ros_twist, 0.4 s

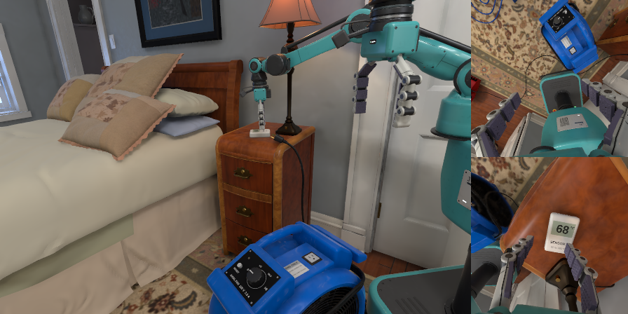R 545 -678 760, -5 1 -100, -25 -97 0, 67. L 477 54 929, 0 0 -100, 0 -100 0, 116. Camera 796 526 1052, -9 -93 -34, -99 12 -5

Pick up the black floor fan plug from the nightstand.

right_twist: {linear: {x: -0.069, y: 0.184, z: 0.034}, angular: {x: -0.14, y: -0.46, z: -0.20}}
right_gripper: {position: 0.055}
left_twist: {linear: {x: 0.000, y: 0.000, z: 0.000}, angular: {x: 0.00, y: 0.00, z: 0.00}}
left_gripper: {position: 0.116}
